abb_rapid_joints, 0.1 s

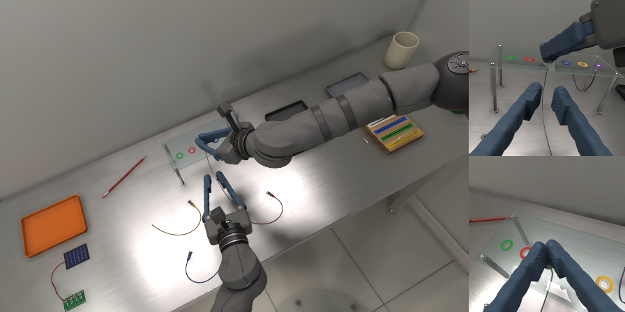R joints 87 3 -111 82 -164 48 71, 660 187 120, 67 47 -57, 57 -82 0, 0. L joints -2 36 -32 124 -21 -49 -104, 552 198 98, 98 -11 -17, -11 -99 0, 14. Camera 201 249 783, 49 -16 -86, -39 -92 -6
T_ROB_R: MoveAbsJ [86.6,2.8,-110.9,81.8,-164.4,48.2,70.6], vmax, fine, tool0;
T_ROB_R: g_MoveTo 0.0;
T_ROB_L: MoveAbsJ [-1.6,36.3,-31.9,124.0,-20.8,-49.3,-103.6], vmax, fine, tool0;
T_ROB_L: g_MoveTo 14.0;

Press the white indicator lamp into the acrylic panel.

T_ROB_R: MoveAbsJ [86.8,2.6,-111.5,81.6,-164.3,47.9,71.3], vmax, fine, tool0;
T_ROB_R: g_MoveTo 0.2;
